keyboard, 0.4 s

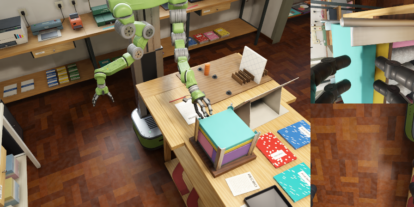R -477 1264 1321, -11 99 -8, 91 13 40, 126, tips 18 -74 147, 18 74 147, -18 74 147, -18 -74 147. L 232 995 898, 35 46 -81, -18 89 42, 30, tips 18 24 146, 18 -23 146, -18 -23 146, -18 24 147. Base. Camera 2070, -4 70 71, 100 6 0

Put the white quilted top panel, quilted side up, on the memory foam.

L> a2 r15 w45 i1 e3 l3 x12 thumb 0 -6 -2 index 0 8 -2 middle 0 8 -3 ring 0 -10 -2
